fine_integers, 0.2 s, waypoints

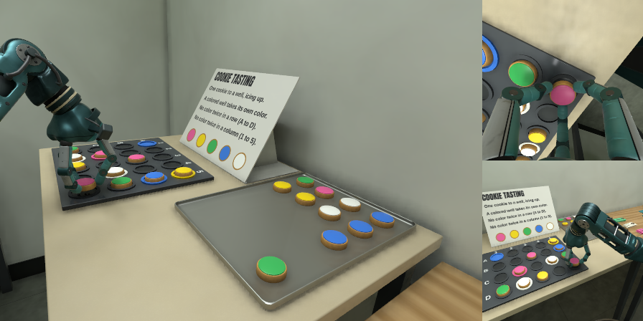R 297 114 40, 0 -1 -100, -97 24 0, 40, tips 0 -28 152, 25 14 152, -25 14 152. Base. Camera 140 -502 296, 67 66 -33, 72 -70 5
29688,11431,3979,19327,-24707,93,3977,0,-2760,15188,2454,1417,15198,-2478,1431,15191,0,0,0

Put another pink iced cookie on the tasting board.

29666,11603,3586,19344,-24705,12,2528,0,-2113,14943,1481,890,14847,-1502,902,14832,0,-2,1
